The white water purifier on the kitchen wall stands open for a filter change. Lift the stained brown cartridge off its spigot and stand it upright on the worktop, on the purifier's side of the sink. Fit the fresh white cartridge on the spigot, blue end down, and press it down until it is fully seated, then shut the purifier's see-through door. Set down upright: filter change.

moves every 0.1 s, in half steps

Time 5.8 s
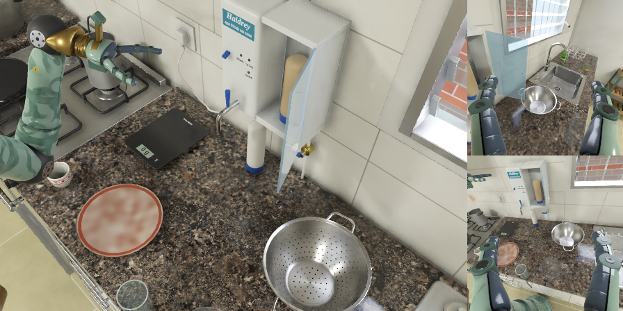C551 R475598274541531586589507455083t500451596i500549597e441644221 L465608388595514471473489404083t500550596i500451597e403656375

R498498499 L498498499
R498500499
R498502499
R496504499e495502489 Le502502506
R496508499e495502483
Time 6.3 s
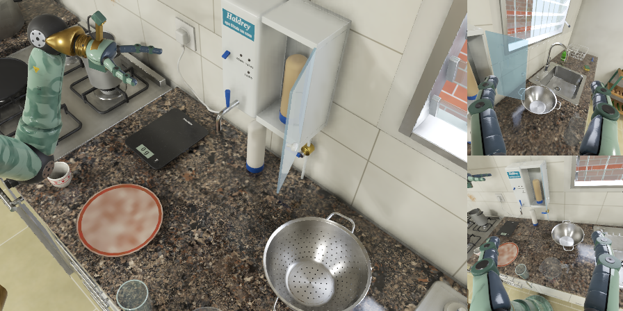C551 R475599274541531586589507455083t500450596i500549597e440644220 L465608388595514471473489404083t500550596i500451597e403656376

R497512497e495506485
R498514499e495510489 Le506506513
R498516499e495512489 Le507506515
R498518499e495514489 L496496499e508508519
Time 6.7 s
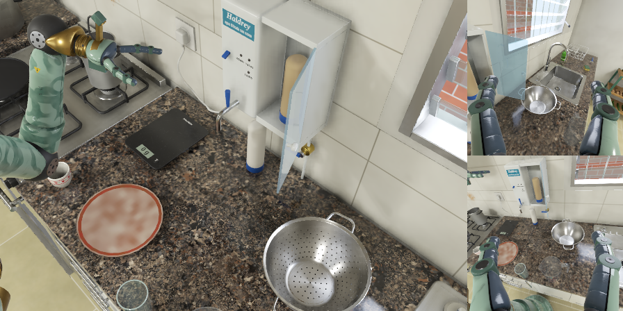C551 R475602274541531586589507455083t500450596i500549597e439646217 L465608388595514471473489404083t500550596i500451597e404657378

R496522499e497518489 Le508508520
R496526499e495522489 L498498499e509510522
R498528499e497524490 Le507510525
R498530499e497526490 Le508508527
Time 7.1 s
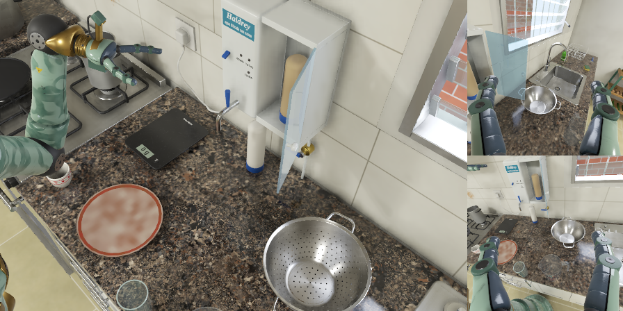C551 R475608274541531586589507455083t500450596i500549597e438651215 L465607388595514471473489404083t500550596i500451597e406659383

R498530499e497526490 Le510508526
R498534499e495530491 Le510508526
R498536499e495532491 Le509508529
R496538499e497534490 Le509506531
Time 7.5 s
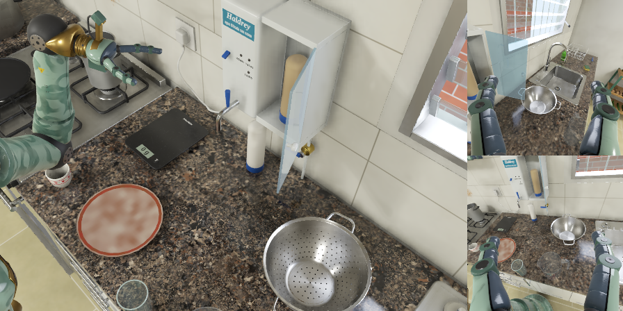C551 R475616274541531586589507455083t500450596i500549597e437657213 L465607388595514471473489404083t500550596i500451597e408661389

R496538499e497534490 Le509506531
R498540499e495536491 Le507504529
R497542497e493538492 Le506502527
R497544497e493538492 Le506502525
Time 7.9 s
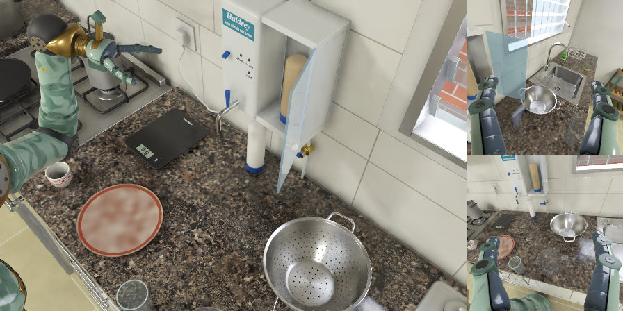C551 R475625274541531586589507455083t500450596i500549597e436665211 L465607388595514471473489404083t500550596i500451597e409662395

R498544499e494540493 Le505502524
R498546499e492540494 Le503500522
R498546499e491540492 Le502500520
R498544499e493538492 Le502500520
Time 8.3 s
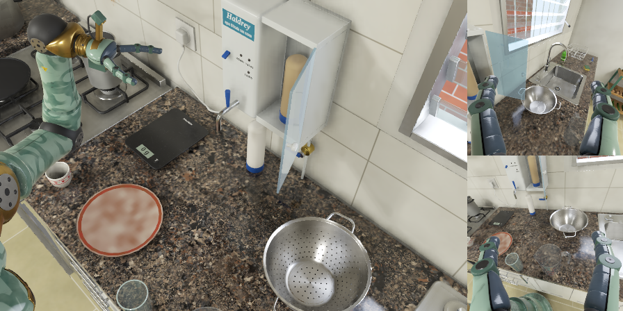C551 R475634274541531586589507455083t500450596i500549597e434673209 L465607388595514471473489404083t500550596i500451597e410662400

R498542499e496538493 Le499498519
R497540497e498536494 Le499498517
R497538497e500536494 Le498498515
R498538499e500536494 Le496498514
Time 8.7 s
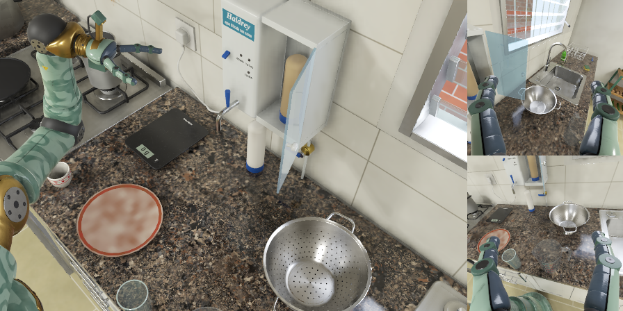C551 R475644274541531586589507455083t500450596i500549597e433681208 L465607388595514471473489404083t500550596i500451597e410662404

R498540499e498536494 Le495498512
R498540499e498536492 Le497498509
R498542499e498536492 Le495498510
R498542499e498536492 Le494498508
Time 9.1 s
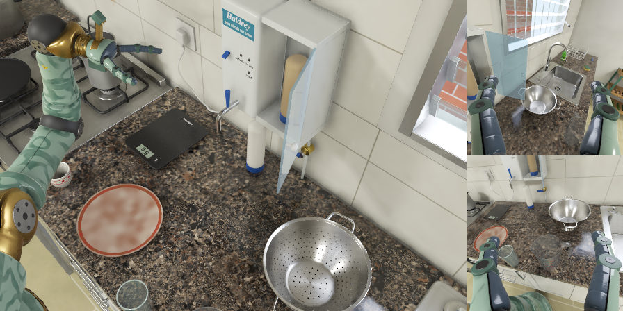C551 R475652274541531586589507455083t500450596i500549597e433689206 L465607388595514471473489404083t500550596i500451597e409662406

R498540499e498536494 Le493498506
R497540497e498536494 Le493498504
R497538497e500534494 Le492498502
R498536499e502532493 Le492498500
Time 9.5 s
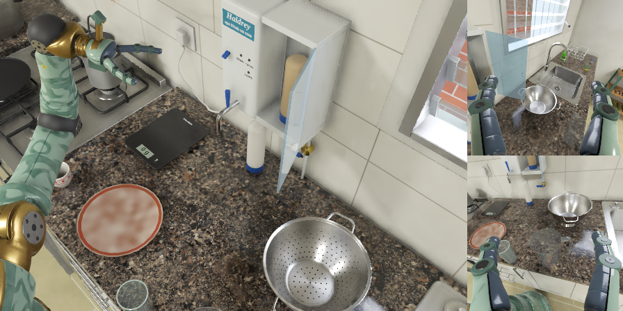C551 R475662274541531586589507455083t500450596i500549597e432697205 L465607388595514471473489404083t500550596i500451597e407661407

R498532499e504530493 Le494498500
R498530499e506528492 Le493500498
R498528499e502526493 Le493500498
R496526499e498524494 Le495500497
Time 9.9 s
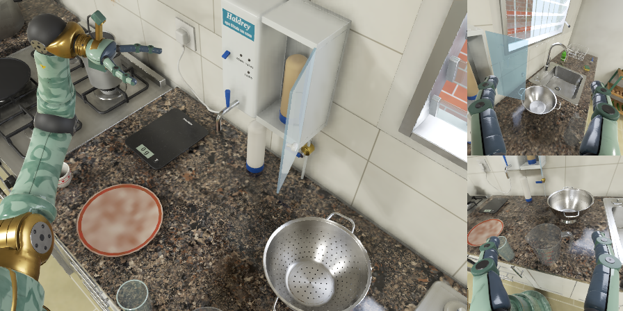C551 R475669274541531586589507455083t500450596i500549597e433703203 L465607388595514471473489404083t500550596i500451597e406661407

R496524499e496520495 Le497500497
R498522499e498518494 Le499502496
R499520498e498516494 L498500499e499502496
R499516498e498512494 Le499502496
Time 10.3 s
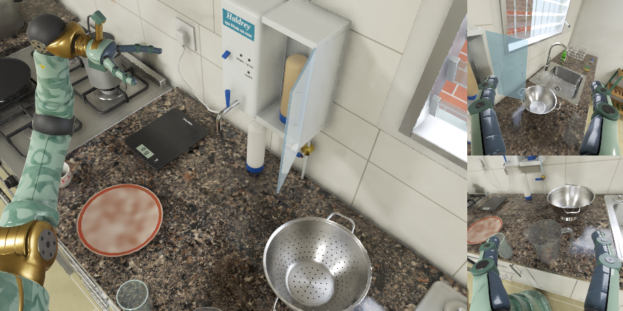C551 R475674274541531586589507455083t500450596i500549597e433707202 L465607388595514471473489404083t500550596i500451597e405661406

R497512497e496508495
R497510497e496506495
R498508499e496502495
Re499500496
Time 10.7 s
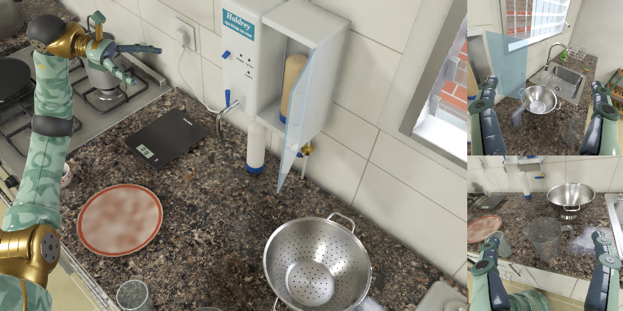C551 R475676274541531586589507455083t500450596i500549597e432708201 L465607388595514471473489404083t500550596i500451597e405661405

hold
R498500499
hold
hold
L508512506501494502500t500495500i500505500
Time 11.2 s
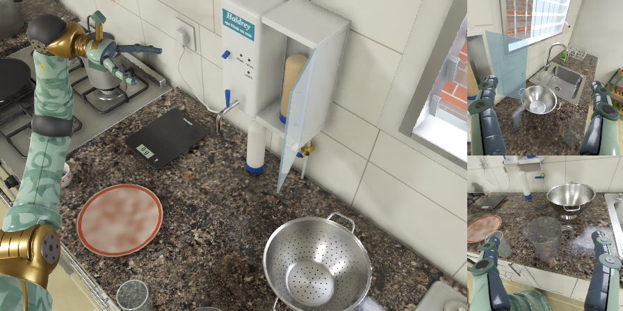C551 R475676274541531586589507455083t500450596i500549597e432708200 L465608388595514472473489404083t500550596i500451597e405661405

L521526515501486504500
L539540524502476506500t500495500i500505500
L550550529502468508500t500496501i500506501
L556558533502464508500t500481502i500529501
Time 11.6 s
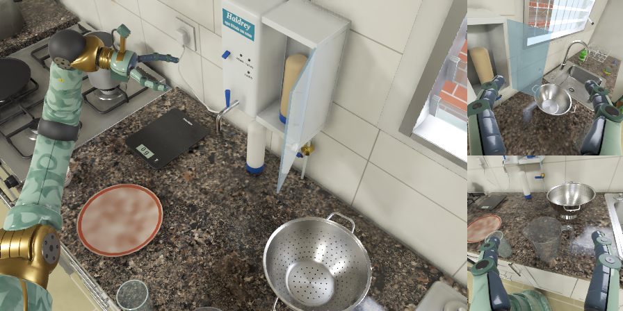C551 R475676274541531586589507455083t500450596i500549597e432708200 L475617394598519491493489401074t500543597i500458597e406665406

L557560537505464509500t500495501i500509501
L559560537505464509500t500483500i500527498
L559560537503464510500t500510498i500486498
L559562537503464510500t500509498i500485498
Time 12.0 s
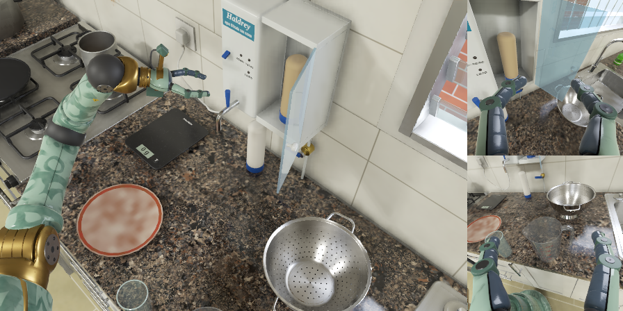C551 R475676274541531586589507455083t500450596i500549597e432708200 L488631403595526517520492402050t500534598i500473599e408668407

L559562537502462508500
L561560536502462508500
L561560536503464510500
L557558535503466510500
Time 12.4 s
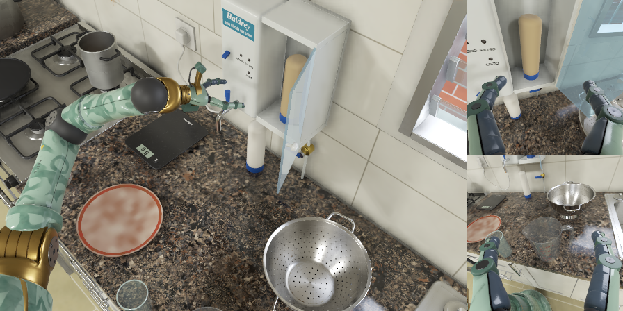C551 R475676274541531586589507455083t500450596i500549597e432708200 L501645412585532543546496411073t500542596i500459597e411664406

L552554533504468507500
L541542525504474505500
L528528517501482504500
L512514507501490502500
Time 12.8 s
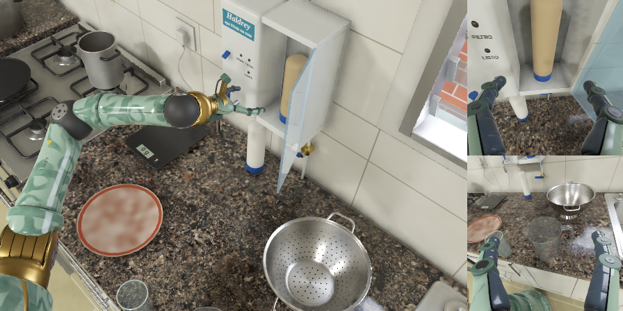C551 R475676274541531586589507455083t500450596i500549597e432708200 L510653417575534557561500421073t500542596i500458597e417656403

hold
hold
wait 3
L496496499
hold
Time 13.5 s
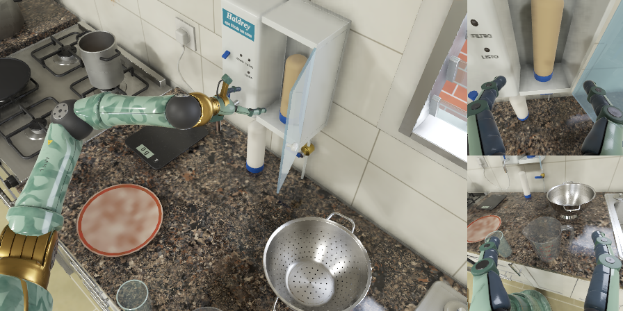C551 R475676274541531586589507455083t500450596i500549597e432708200 L510653417574534558561500421073t500542596i500458597e417655403

hold
L495498497
hold
hold
L511506509t500495501i500505501
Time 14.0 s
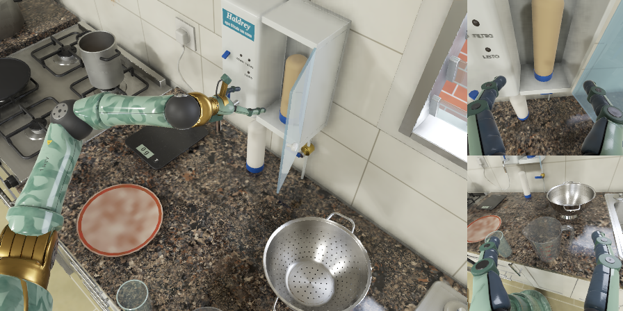C551 R475676274541531586589507455083t500450596i500549597e432708200 L509653417574534558561500421073t500542596i500458597e417655403

L527516521500498500500t500482501i500523501
L543528533t500493500i500508501
L554536542500498500500t500482498i500526497
L560540547500498500500t500507499i500491499
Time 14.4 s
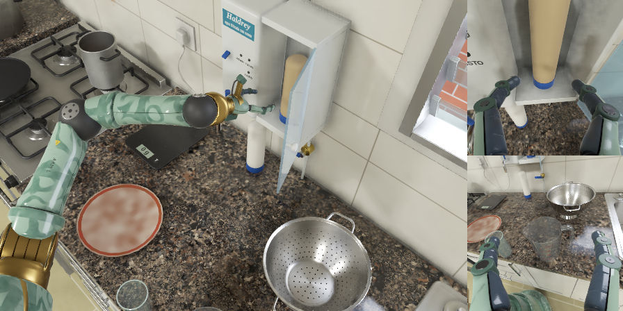C551 R475676274541531586589507455083t500450596i500549597e432708200 L518659424574534558562500422046t500530597i500473598e424652400

L560536547500498500500i500490499
L554526542500498500500
L546516536
L536506531
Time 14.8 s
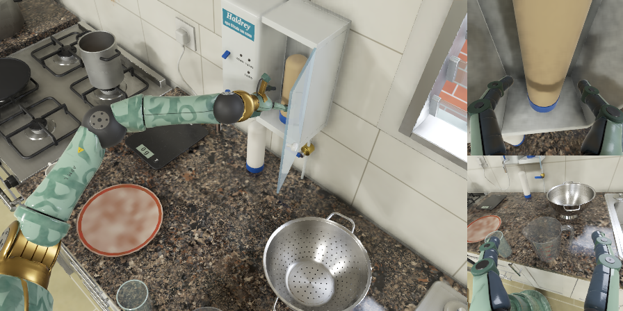C551 R475676274541531586589507455083t500450596i500549597e432708200 L530665433573535559563500423061t500537597i500465597e437651394

L528500525t500491500i500503500
L517498514t500492500
Lt500494500i500504500
L498498499t500499500i500504500
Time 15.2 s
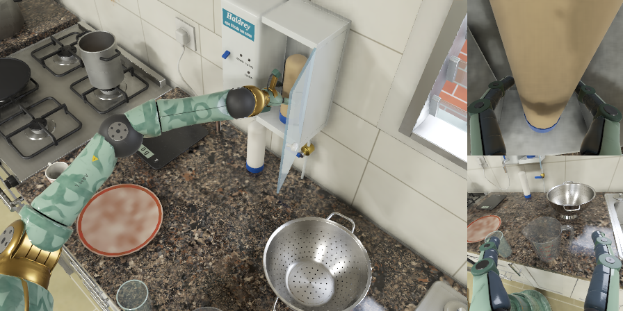C551 R475676274541531586589507455083t500450596i500549597e432708200 L536666437573534559563500422053t500531597i500466597e444653390

L496498499t500505500i500504500
Li500504500
Li500504500
Li500504500
Li500504500
Lt500495500
